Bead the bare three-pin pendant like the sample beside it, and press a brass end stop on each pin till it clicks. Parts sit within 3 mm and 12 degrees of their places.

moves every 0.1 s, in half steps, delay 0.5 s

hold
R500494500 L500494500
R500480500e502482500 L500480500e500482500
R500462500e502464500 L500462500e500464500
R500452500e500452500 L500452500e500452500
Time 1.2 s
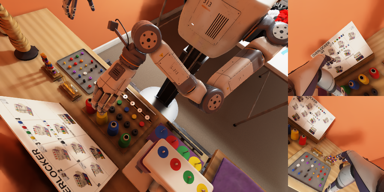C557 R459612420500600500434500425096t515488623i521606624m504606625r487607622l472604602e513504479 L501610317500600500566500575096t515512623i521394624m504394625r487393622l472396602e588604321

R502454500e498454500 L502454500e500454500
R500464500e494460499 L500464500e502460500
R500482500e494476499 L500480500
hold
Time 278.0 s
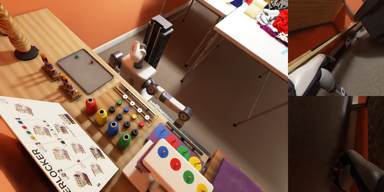C557 R438884399427565480527500404003t517533606i519558608m506543569r490541561l478540555e473838513 L591858356446584503584555495096t515512623i521394624m504394625r487393622l472396602e651756373

R498498512
R498498528
R497498550
R497498564500500498500
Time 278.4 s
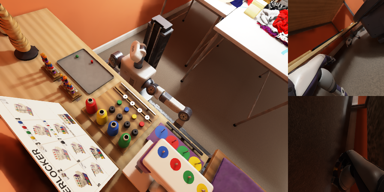C557 R440883403427565480527500404003t517533606i519558608m506543569r490541561l478540555e474838516 L591858356446584503584554495096t515512623i521394624m504394625r487393622l472396602e651756373

R494494574499506494500
R492494574497512490500
R494494572496520483500
R494494574497524479500
R494492574497526477500
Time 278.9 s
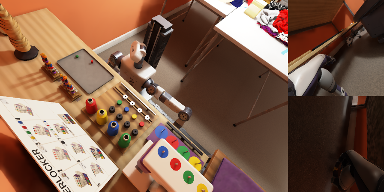C557 R440883406427565480527500404003t517533606i519558608m506543569r490541561l478540555e473837521 L591858356446584503584554495096t515512623i521394624m504394625r487393622l472396602e651756373

R494492572495526479500
R496490572495526479500
R498490572497526479500
R498488572497526479500
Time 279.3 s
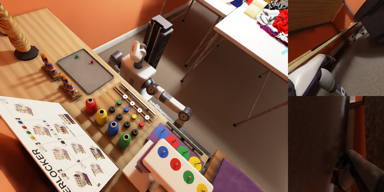C557 R439882422430570484520497402003t517533606i519558608m506543569r490541561l478540555e475833534 L591858356446584503584555495096t515512623i521394624m504394625r487393622l472396602e651756373

R498488574497526477500
R500488575497526477500
R500488573497526479500
R502488573497526479500
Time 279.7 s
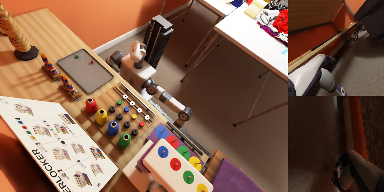C557 R438881437440580493502492400003t517533606i519558608m506543569r490541561l478540555e480829544 L591858356446584503584555495096t515512623i521394624m504394625r487393622l472396602e651756373

R502486573497526479500
R500486573495528477500
R500486573495526477500
R500488573497526479500
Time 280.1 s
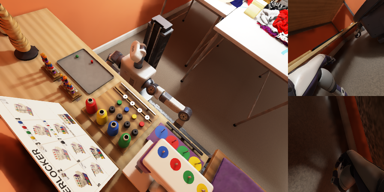C557 R438879450450587499485491402003t517533606i519558608m506543569r490541561l478540555e484822554 L591858356446584503584555495096t515512623i521394624m504394625r487393622l472396602e651756373

R500486575497526479500
R500488573497526479500
R500488571497524479500
R500490559498520482500
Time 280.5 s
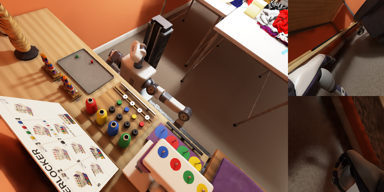C557 R440876467466594505464492407003t517533606i519558608m506543569r490541561l478540555e488814564 L591858356446584503584555495096t515512623i521394624m504394625r487393622l472396602e651756373

R500492542498514488500
R501496524499508494500
R501500510500504498500
hold
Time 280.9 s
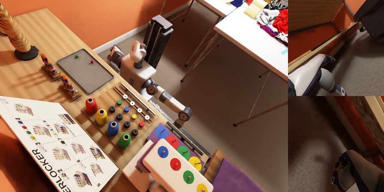C557 R440874481481598506447496415003t517533606i519558608m506543569r490541561l478540555e492804572 L591858356446584503584555495096t515512623i521394624m504394625r487393622l472396602e651756373

hold
hold
R500498500 L500498500
R500494500 L500494500
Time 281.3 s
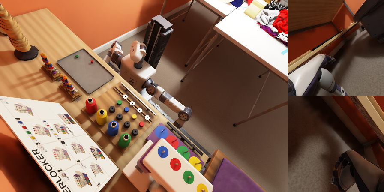C557 R441872490491599506438499421003t517533606i519558608m506543569r490541561l478540555e494796576 L591858356446584503584555495096t515512623i521394624m504394625r487393622l472396602e651756373

R500488500e498486500 L500488500e500488500
R500480500e498478500 L498480500e498480498
R500472500e498470500 L498472500e498472498
R500466500e500466500 L500466500e498466498
R500460500e500460500 L502460500e500460500
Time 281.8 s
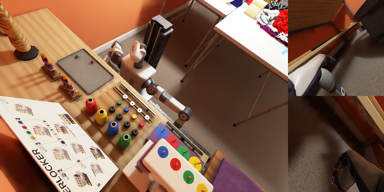C557 R441872491492599506438500422003t517533606i519558608m506543569r490541561l478540555e494796576 L591858356446584503584554495096t515512623i521394624m504394625r487393622l472396602e651756373

R500454500e500456500 L500454500e502454502
R500448500e500452502 L500448500e503450505
R500446500e498450502 L500446500e503448505
R500452500e498454500 L500452500e502452502
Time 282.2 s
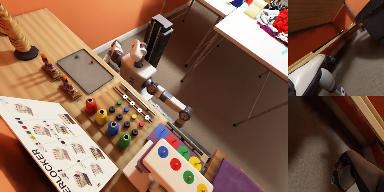C557 R441869491492599507438500422003t517533606i519558608m506543569r490541561l478540555e494792577 L590854356446584503584554495096t515512623i521394624m504394625r487393622l472396602e651752373

R500458500e500458500 L500458498e500458500
R500458500e500458500 L500458500e500458500
R500456498e500458500 L500456500e500458500
R500456500e500456500 L500456500e500456500
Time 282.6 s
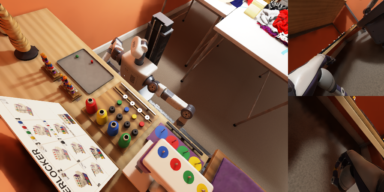C557 R441860491492599507438500422003t517533606i519558608m506543569r490541561l478540555e494784577 L590845356446584503584554495096t515512623i521394624m504394625r487393622l472396602e651743373

R500458500e500458500 L500458498e500458498
R500460500e500458500 L500460500e500460500
R500456500e500456500 L500456500e500458500
R500456500e500456500 L500456500e500456500
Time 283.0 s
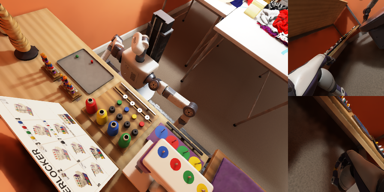C557 R441850491492599507438500422003t517533606i519558608m506543569r490541561l478540555e494775577 L591836356446584503584554495096t515512623i521394624m504394625r487393622l472396602e652734374

R500456500e500456500 L500458500e500456500
R500458500e500458500 L500458500e498458498
R500458500e500458500 L500458500e500458500
R500458500e500458500 L500456500e500456500
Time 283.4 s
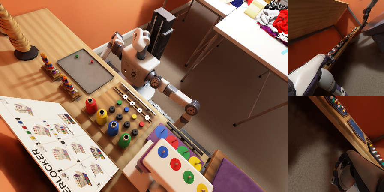C557 R441843491492599507438500422003t517533606i519558608m506543569r490541561l478540555e494766577 L591828356446584503584554495096t515512623i521394624m504394625r487393622l472396602e652725374

R500458500e500458500 L500458500e500458500
R500460500e500460498 L500460500e498460498
R500456500e500456500 L500458500e500458500
R500456500e500456500 L500456500e500456500
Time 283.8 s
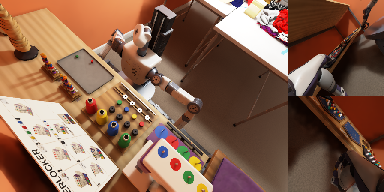C557 R441833491492599507438500422003t517533606i519558608m506543569r490541561l478540555e494758577 L591819356446584503584554495096t515512623i521394624m504394625r487393622l472396602e652717374

R500456500e500456500 L500456500e500456500
R500458500e500458500 L500456500e500456500
R500456500e500456500 L500456500e500456500
R500456500e500456500 L500456500e500456500
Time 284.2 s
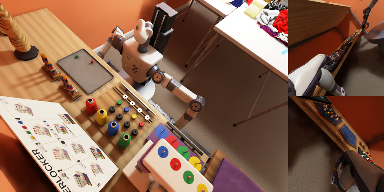C557 R441825491492599507438500422003t517533606i519558608m506543569r490541561l478540555e494749577 L591810356446584503584554495096t515512623i521394624m504394625r487393622l472396602e651708374

R500456500e500456500 L500458500e500458500
R500458500e500458500 L500460500e500460500
R500460500e500458500 L500458500e500458500
R500456500e500456500 L500456500e500456500
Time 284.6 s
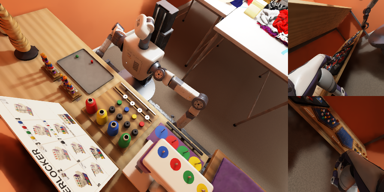C557 R441816491492599507438500422003t517533606i519558608m506543569r490541561l478540555e494741577 L590802356446584503584554495096t515512623i521394624m504394625r487393622l472396602e651700374

R500458500e500456500 L500456500e500456500
R500456500e500456500 L500456500e500456500
R500456500e500456500 L500456500e500456500
R500454500e500456500 L500456500e500456500
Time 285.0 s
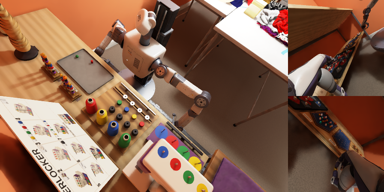C557 R441807491492599507438500422003t517533606i519558608m506543569r490541561l478540555e494732577 L591793356446584503584554495096t515512623i521394624m504394625r487393622l472396602e652691374

R500456500e500456500 L500456500e500456500
R500456500e500456500 L500456500e500456500
R500458500e500458498 L500458500e500458500
R500456500e500456500 L500456500e500456500
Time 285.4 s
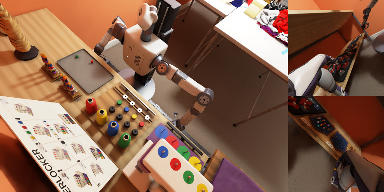C557 R441799491492599507438500422003t517533606i519558608m506543569r490541561l478540555e493723577 L591785356446584503584554495096t515512623i521394624m504394625r487393622l472396602e652683374

R500456500e500456500 L500456500e500456500
R500456500e500456500 L500456500e500456500
R500458500e500458500 L500458500e500458500
R500460500e500458500 L500460500e498458498
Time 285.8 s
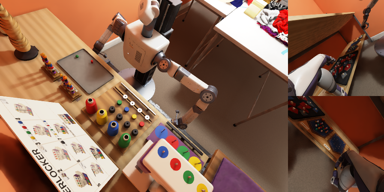C557 R441790491492599507438500422003t517533606i519558608m506543569r490541561l478540555e494715577 L591776356446584503584554495096t515512623i521394624m504394625r487393622l472396602e652674374

R500464500e500462498 L500464500e497462495
R500470500e503464496 L500470500e497468494
R500476500e503474496 L500478500e497476495
R500484500e500484498 L500484500e498484498
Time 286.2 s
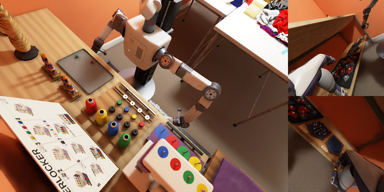C557 R441782491492599507438500422003t517533606i519558608m506543569r490541561l478540555e494706577 L591767356446584503584554495096t515512623i521394624m504394625r487393622l472396602e652665374

Re500494500
L500496500
hold
hold
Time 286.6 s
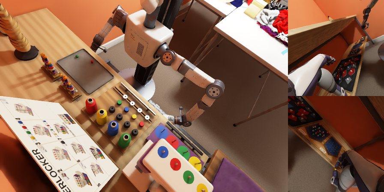C557 R441774491492599507438500422003t517533606i519558608m506543569r490541561l478540555e494698577 L591760356446584503584554495096t515512623i521394624m504394625r487393622l472396602e651658373

R500498500 L500498500
R500494500e500492500 L500492500e502494502
R500486500e498486500 L500486500e502486500
R500476500e500476500 L500478500e500478500
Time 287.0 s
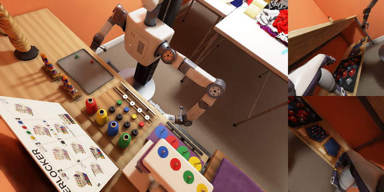C557 R441773491492599507438500422003t517533606i519558608m506543569r490541561l478540555e494696576 L591758356446584503584554495096t515512623i521394624m504394625r487393622l472396602e651656373

R500470500e500470500 L500470500e500470500
R500462500e500462500 L500460500e500460500
R500454500e500456500 L500454500e500454500
R500446500e500450502 L500448500e502450502
R500444500e498448502 L500444500e503446505
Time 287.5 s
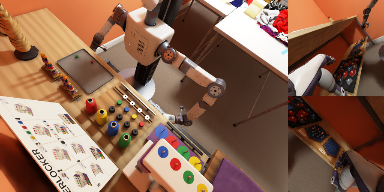C557 R441771491492599507438500422003t517533606i519558608m506543569r490541561l478540555e494695576 L590757356446584503584555495096t515512623i521394624m504394625r487393622l472396602e651654373

R500446500e498450502 L500446500e503448505
R500452500e498454500 L500452500e502452502
R500456500e500456500 L500456500e500456500
R500454500e500456500 L500454500e500454500
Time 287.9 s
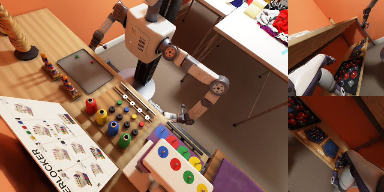C557 R441765491492599507438500422003t517533606i519558608m506543569r490541561l478540555e494688576 L591751356446584503584554495096t515512623i521394624m504394625r487393622l472396602e651647373

R500456500e500458500 L500456500e500456500
R500460500e500460500 L500460500e500460500
R500460500e500460500 L500460500e500460500
R500462500e500460498 L500462500e498462498
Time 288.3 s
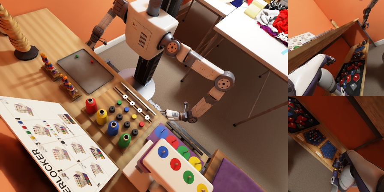C557 R441754491492599507438500422003t517533606i519558608m506543569r490541561l478540555e494678577 L590739356446584503584554495096t515512623i521394624m504394625r487393622l472396602e652637374

R500458500e500458500 L500458500e500458500
R500458500e500456500 L500458500e500458500
R500456500e500456500 L500456500e500456500
R500458500e500456500 L500458500e500458498
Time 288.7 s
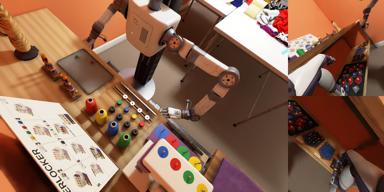C557 R441745491492599507438500422003t517533606i519558608m506543569r490541561l478540555e494669577 L590730356446584503584554495096t515512623i521394624m504394625r487393622l472396602e652628374

R500454500e500456500 L500454500e500454500
R500458500e500458500 L500458500e500458500
R500458500e500458500 L502458500e500458500
R500458500e500458498 L500460500e500460500
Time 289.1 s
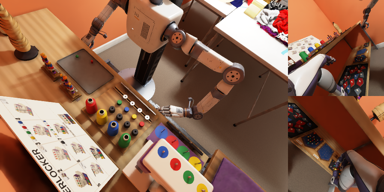C557 R441737491492599507438500422003t517533606i519558608m506543569r490541561l478540555e494661577 L590722356446584503584554495096t515512623i521394624m504394625r487393622l472396602e652620374

R500454498e500456500 L500454500e500456500
R500456500e500456500 L500456500e500456500
R500458500e500456500 L500458500e500456500
R500458500e500456500 L500456500e500458498
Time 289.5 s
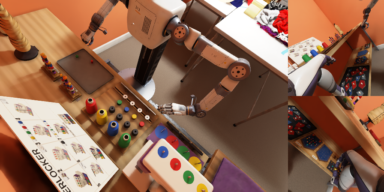C557 R441729491491599507438500422003t517533606i519558608m506543569r490541561l478540555e494653577 L590715356446584503584554495096t515512623i521394624m504394625r487393622l472396602e652612374

R500454500e500454500 L500454500e500454500
R500454500e500454500 L500454500e500454500
R500452500e500454500 L500454500e500454500
R500454500e500456500 L500454500e500456500
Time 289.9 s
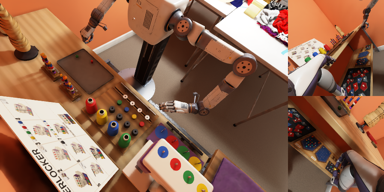C557 R441719490492599507438500422003t517533606i519558608m506543569r490541561l478540555e494644577 L591705356446584503584554495096t515512623i521394624m504394625r487393622l472396602e652603374

R500458500e500458500 L500458500e500458500
R500460500e500458500 L500458500e500458500
R500458500e500458500 L500458500e500458498
R500458500e500458500 L500458498e500458500
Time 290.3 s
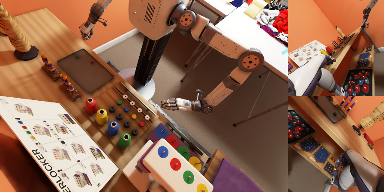C557 R441711491492599507438500422003t517533606i519558608m506543569r490541561l478540555e494635577 L591696356446584503584554495096t515512623i521394624m504394625r487393622l472396602e652594374

R500456500e500456500 L500458500e500458500
R500460500e500458498 L500460500e498460498
R500466500e501460496 L500466500e495462493
R500474500e503470496 L500474500e495472493
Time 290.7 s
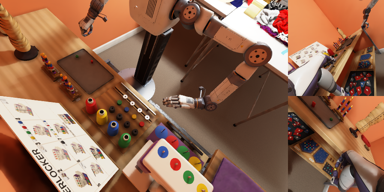C557 R441702491492599507438500422003t517533606i519558608m506543569r490541561l478540555e494627577 L591688356446584503584554495096t515512623i521394624m504394625r487393622l472396602e652586374

R500482500e500480498 L500484500e498482498
Re500492500 L500492500
L500496500
hold
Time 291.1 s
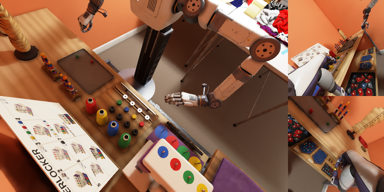C557 R441694490492599507438500421003t517533606i519558608m506543569r490541561l478540555e494618577 L591679356446584503584554495096t515512623i521394624m504394625r487393622l472396602e651577374

hold
hold
R501490490500502500500
R505480478498504500500
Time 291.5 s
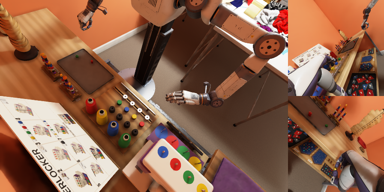C557 R441690490492599507438500422003t517533606i519558608m506543569r490541561l478540555e494614576 L591676356446584503584554495096t515512623i521394624m504394625r487393622l472396602e651573373

R510466459498508498500
R514458441498512498500
R516460428498514498500
R517468422498514498500
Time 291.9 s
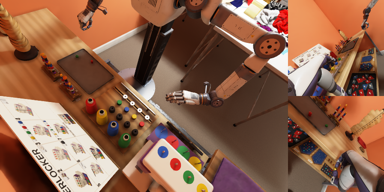C557 R441690491492599507438500422003t517533606i519558608m506543569r490541561l478540555e494614576 L591676356446584503584554495096t515512623i521394624m504394625r487393622l472396602e651573373

R517480418498514498500
R518490414496516497500
R518498414496516497500
R518500412498514498500
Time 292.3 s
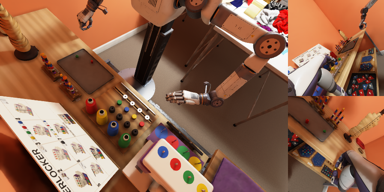C557 R443683482493600506433500426003t517533606i519558608m506543569r490541561l478540555e494620573 L591676356446584503584554495096t515512623i521394624m504394625r487393622l472396602e651573373

R518502414498514498500
R516502411496514497500
R518502414496514497500
R518500414498514500500
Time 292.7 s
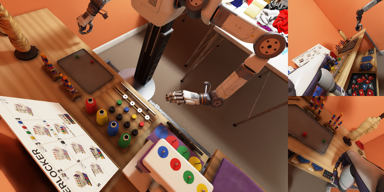C557 R446680465495600505426499433003t517533606i519558608m506543569r490541561l478540555e494637560 L590676356446584503584554495096t515512623i521394624m504394625r487393622l472396602e651573373

R518500414498514500500e503534402
R518500414496514497500e478524412
R518500414496514497500e457516419
R518500414496514497500e446510420
